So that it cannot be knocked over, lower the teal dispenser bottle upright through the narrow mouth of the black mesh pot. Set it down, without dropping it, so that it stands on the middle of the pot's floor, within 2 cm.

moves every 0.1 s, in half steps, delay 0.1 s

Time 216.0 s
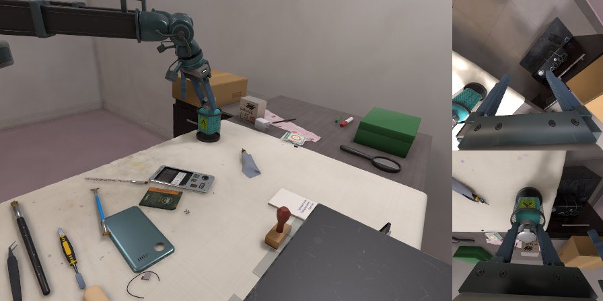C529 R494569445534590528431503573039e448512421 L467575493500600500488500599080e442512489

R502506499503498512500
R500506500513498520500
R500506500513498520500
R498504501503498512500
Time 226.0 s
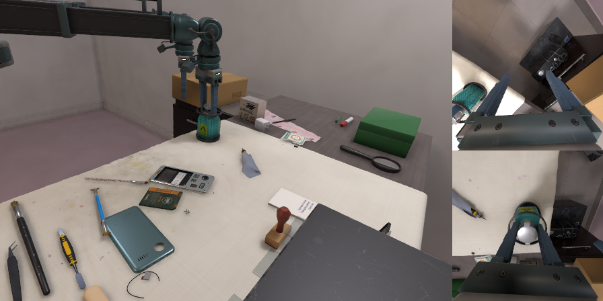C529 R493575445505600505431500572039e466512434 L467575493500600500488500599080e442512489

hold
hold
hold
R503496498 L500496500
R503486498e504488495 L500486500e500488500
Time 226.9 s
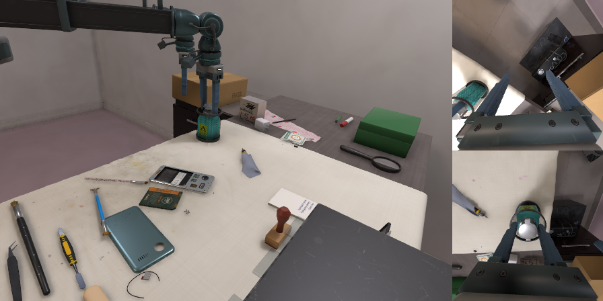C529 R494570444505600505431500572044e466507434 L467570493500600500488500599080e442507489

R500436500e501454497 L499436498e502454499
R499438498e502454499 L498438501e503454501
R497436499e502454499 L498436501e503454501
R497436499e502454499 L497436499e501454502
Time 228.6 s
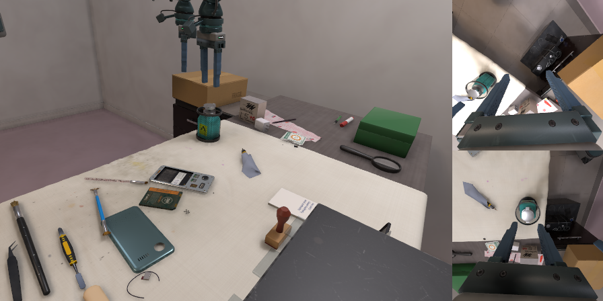C529 R494550444505600505431500572044e466487434 L467551493500600500488500599080e442487489

done
